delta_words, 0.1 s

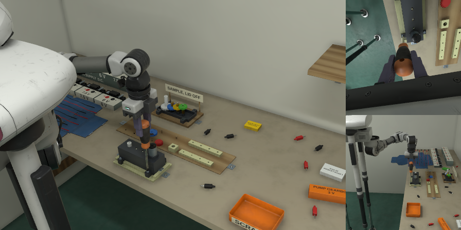R -133 691 988, 0 100 -1, 56 1 83, 31. Camera 892, -3 55 84, 100 6 0

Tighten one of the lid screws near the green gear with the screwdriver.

R left 2 down 3 near 1 cw 31 close 9
